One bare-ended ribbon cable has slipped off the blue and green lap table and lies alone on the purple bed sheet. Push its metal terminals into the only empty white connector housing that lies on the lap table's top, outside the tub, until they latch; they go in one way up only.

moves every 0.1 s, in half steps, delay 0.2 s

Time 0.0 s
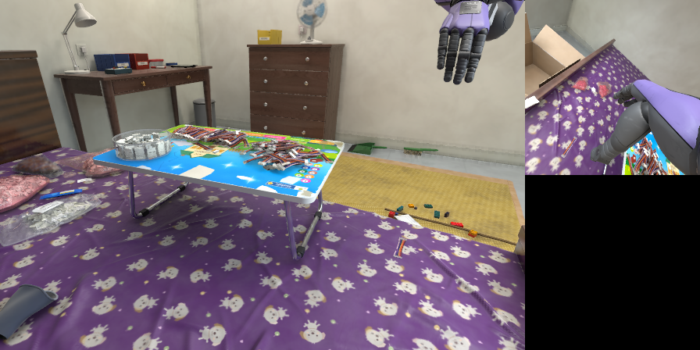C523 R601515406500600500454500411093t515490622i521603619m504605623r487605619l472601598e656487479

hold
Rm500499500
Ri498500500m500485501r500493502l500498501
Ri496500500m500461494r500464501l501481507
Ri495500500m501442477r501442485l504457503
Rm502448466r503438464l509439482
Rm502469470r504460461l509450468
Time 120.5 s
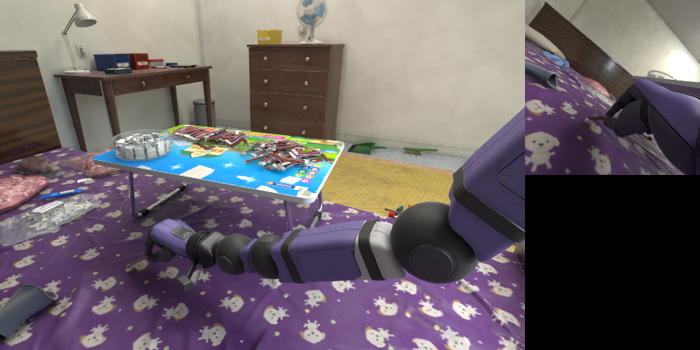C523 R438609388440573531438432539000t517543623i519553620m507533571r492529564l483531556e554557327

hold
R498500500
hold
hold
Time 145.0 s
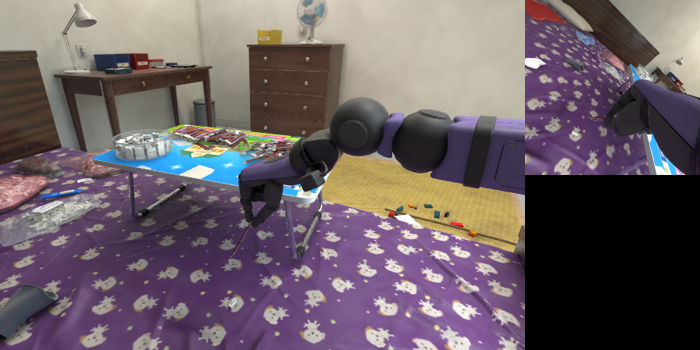C523 R496570362483598507415482549000t516542623i517553620m507533571r492529564l483531556e599525299

R473548516482500471500
R473548518482500471500
R471548518484498471500
R475554516488498475500
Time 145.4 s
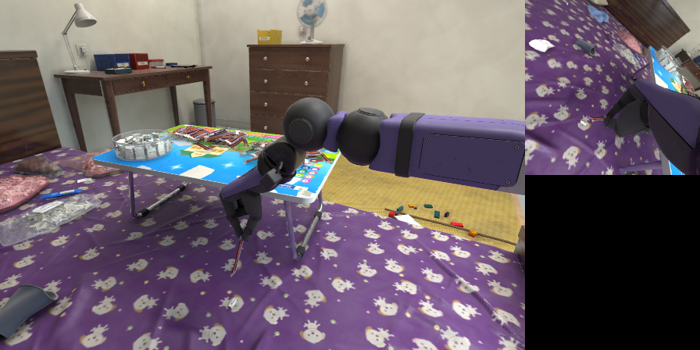C523 R491580365504600495413506549000t516542623i517553620m507533571r492529564l483531556e585526310

R481554513489498481500
R490544505495500490500
R496528502498500496500
R500514498
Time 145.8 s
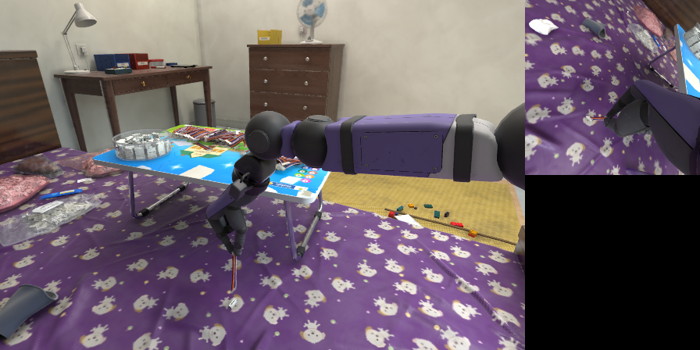C523 R487591368521597487415524546000t516542623i517553620m507533571r492529564l483531556e571523319

hold
hold
hold
R500502500
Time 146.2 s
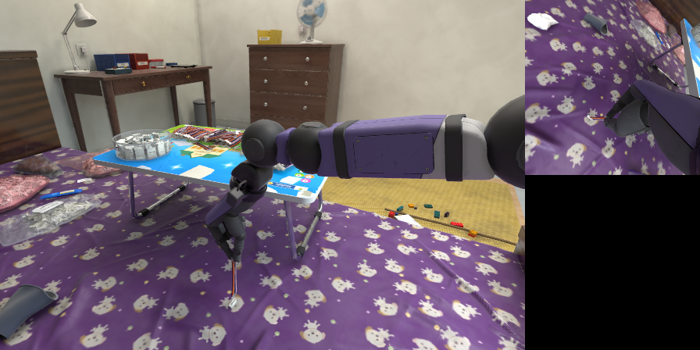C523 R486593368521597487415525546000t516542623i517553620m507533571r492529564l483531556e569522320

R498506500
R496508498
R494506498t503524488
R496506498
R498506500
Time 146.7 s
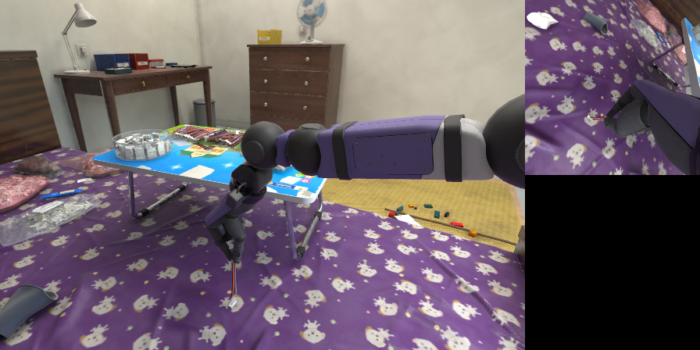C523 R486594368521597487415525546000t516542623i517553620m507533571r492529564l483531556e569522320

hold
hold
R498500500
hold
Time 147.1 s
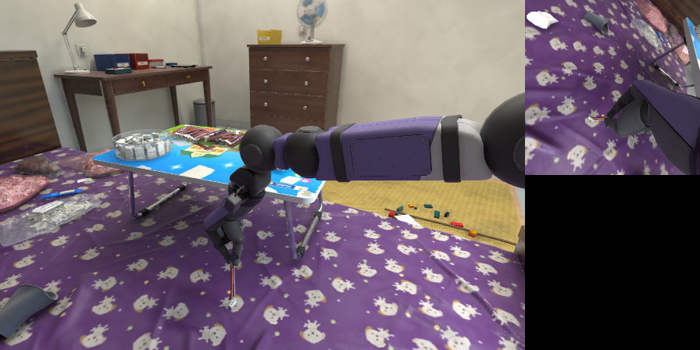C523 R486595367521597487415525546000t515543623i517553620m507533571r492529564l483531556e569522321

hold
R500502500
R500504500500502500500
R500506500500504500500
R500506502500504500500
R500506502500504498500
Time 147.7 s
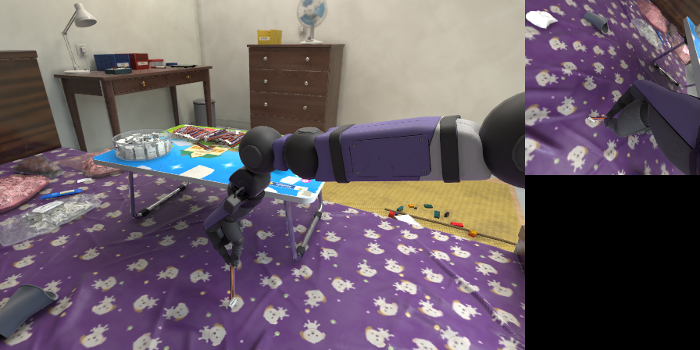C523 R485596367521597487415525547000t515543623i517553620m507533571r492529564l483531556e568522321

R498506502
R498504500500502500500
hold
hold
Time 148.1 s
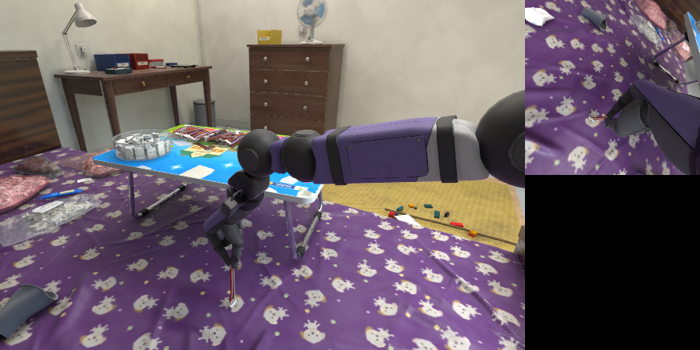C523 R485597368522597486417526549000t515543623i517553620m507533571r492529564l483531556e568522321

hold
hold
R500502500
hold
R498502500
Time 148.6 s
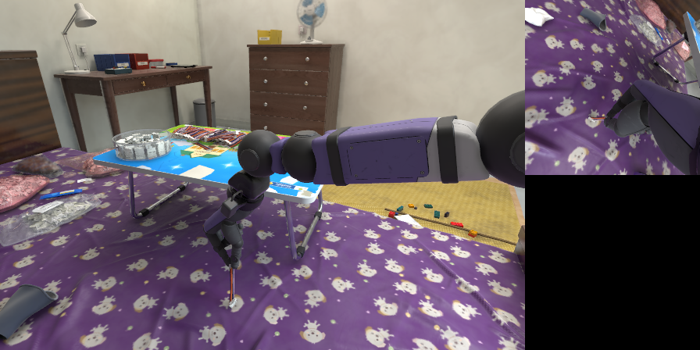C523 R485597368521597486417525549000t515543623i517553620m507533571r492529564l483531556e568522321

R498502500
hold
Rt504525488i503483493
hold
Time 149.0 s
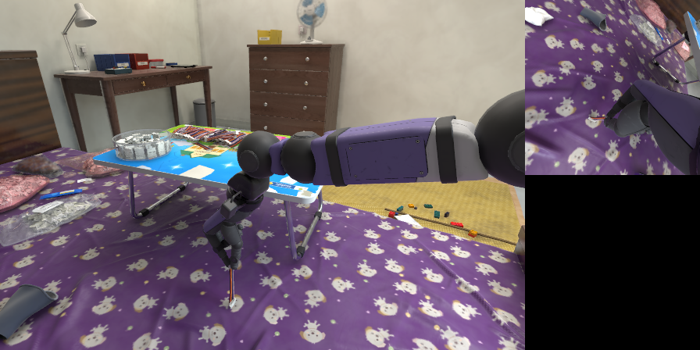C523 R485598368521597486417525549000t515543623i517553620m507533571r492529564l483531556e567522321

hold
R502500502498500500500
R502500504t504523488i503481492
R502500506498500502500
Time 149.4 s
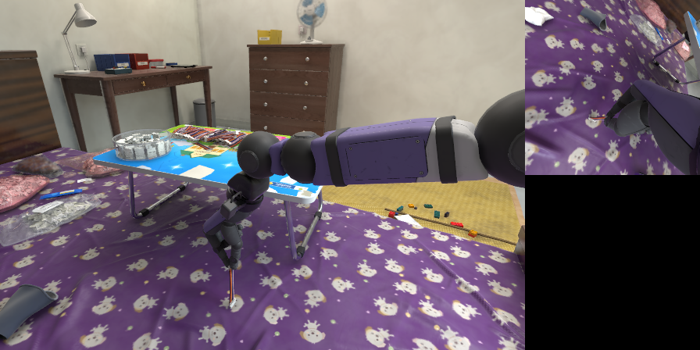C523 R485598368521597486417525549000t515543623i518554621m506533571r492529564l483531556e567522321

R502500504498500502500
R504500502
R504500502498500500500
R502500504498500502500
